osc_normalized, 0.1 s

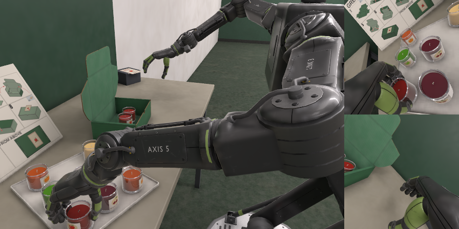R 578 -303 931, 31 13 -94, 87 37 33, 75, tips 15 2 125, 21 92 125, 4 92 125, -12 92 122, -27 91 109. L 490 467 822, 3 0 -100, -100 -4 -3, 49, tips 16 -16 124, 21 -79 125, 4 -81 125, -12 -77 121, -27 -78 109. Base. Camera 194 819 1257, 23 -88 -42, -96 -26 2

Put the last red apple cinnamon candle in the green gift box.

[0.000, 0.000, 0.000, 0.000, 0.000, 0.000, -0.56, 0.000, 0.000, 0.000, 0.000, 0.000, 0.000, 0.000, 0.000, 0.000, 0.000, 0.000, 0.000, 0.000, 0.000, 0.000, 0.002, 0.003, 0.068, 0.000, 0.000, 0.000, 0.31, 0.001, -0.011, -0.003, 0.000, 0.014, -0.004, 0.003, 0.016, 0.000, 0.000, 0.015, 0.000, 0.000, 0.017, 0.000, 0.000, 0.000, 0.000]
